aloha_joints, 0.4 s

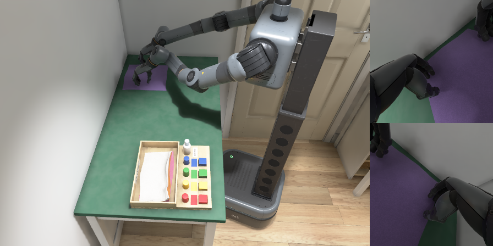R joints 61 23 -65 36 72 -34 1, 766 -165 23, 0 0 -100, 92 38 0, 37, tips 17 20 124, 26 74 125, 6 74 125, -15 73 121. L joints 49 2 -49 47 2 -68 77, 699 13 34, 1 1 -100, -93 -37 -1, 35, tips 17 -21 124, 26 -72 125, 6 -72 125, -15 -73 121. Torso joints 709. Base. Camera -38 1127 1051, 27 -64 -72, -92 -40 0
[0.861, 0.037, -0.857, 0.825, 0.041, -1.183, 1.342, 0.36, 0.017, -0.021, 0.124, 0.026, -0.072, 0.125, 0.006, -0.072, 0.125, -0.015, -0.073, 0.121, 1.062, 0.403, -1.142, 0.626, 1.264, -0.590, 0.010, 0.39, 0.017, 0.020, 0.124, 0.026, 0.074, 0.125, 0.006, 0.074, 0.125, -0.015, 0.073, 0.121, 0.709, 0.000, 0.000, 0.000]

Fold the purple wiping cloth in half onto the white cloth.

[0.861, 0.037, -0.857, 0.826, 0.041, -1.183, 1.342, 0.36, 0.017, -0.021, 0.124, 0.026, -0.072, 0.125, 0.006, -0.072, 0.125, -0.015, -0.073, 0.121, 1.060, 0.392, -1.138, 0.603, 1.276, -0.583, -0.012, 0.39, 0.017, 0.020, 0.124, 0.026, 0.073, 0.125, 0.006, 0.073, 0.125, -0.015, 0.074, 0.121, 0.709, 0.000, 0.000, 0.000]
